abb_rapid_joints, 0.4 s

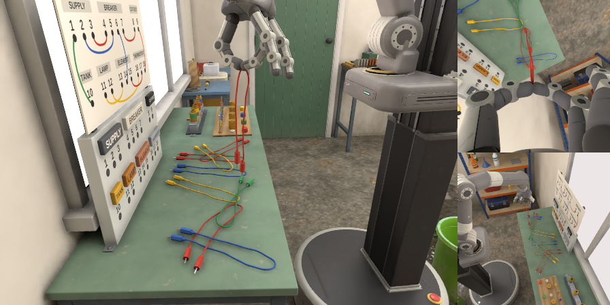R joints 6 14 33 104 -15 61 -131, 546 253 374, 13 23 -96, -77 64 5, 0, tips 0 -12 159, 30 97 175, 0 7 162, -30 97 175. Torso joints 820. Camera 623 925 479, -5 -91 -41, -100 8 -4
MoveAbsJ [5.5,13.6,32.7,104.1,-14.5,60.7,-131.3], vmax, fine, tool0;
g_MoveTo 0.0;
Set_thumb [0.0,-12.2,158.6];
Set_index [30.3,97.3,174.8];
Set_middle [0.0,6.9,161.6];
Set_ring [-30.3,97.3,174.9];
Set_torso [819.5];

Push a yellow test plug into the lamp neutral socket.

Set_thumb [0.0,-7.5,155.8];
Set_index [30.3,97.4,174.8];
Set_middle [0.0,-0.8,156.9];
Set_ring [-30.3,97.0,175.4];
